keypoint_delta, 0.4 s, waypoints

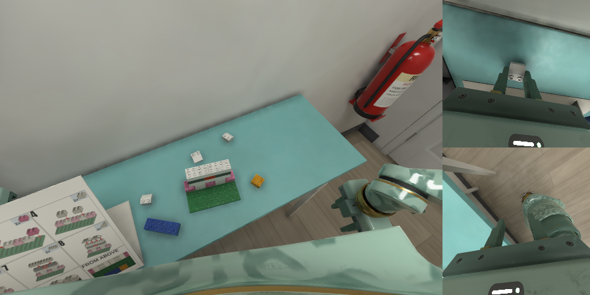R 316 548 135, -1 100 1, 12 1 -99, 48. L -575 589 134, 5 99 -11, 91 0 41, 30. Base. Head -9 57. Camera 619, 0 84 54, 100 0 0

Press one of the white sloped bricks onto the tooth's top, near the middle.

R500500500 L570375532467500481519500515 B500500500
